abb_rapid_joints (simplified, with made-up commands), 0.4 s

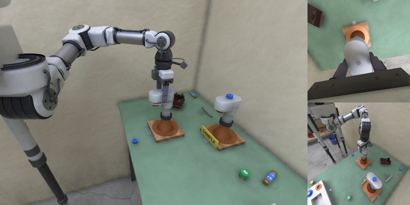R joints -67 107 83 113 -109 -90 -41, 675 63 214, -1 0 -100, -10 -99 0, 59. Torso joints 687. Base. Camera 398 -452 519, 36 78 -51, 91 -41 2
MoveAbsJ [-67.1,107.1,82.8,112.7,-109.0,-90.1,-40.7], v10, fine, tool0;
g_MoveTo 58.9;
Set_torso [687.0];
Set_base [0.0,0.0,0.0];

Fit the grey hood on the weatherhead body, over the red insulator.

MoveAbsJ [-67.0,107.4,83.8,113.0,-108.7,-89.1,-40.7], v20, fine, tool0;
g_MoveTo 76.9;
Set_base [0.0,0.1,0.0];
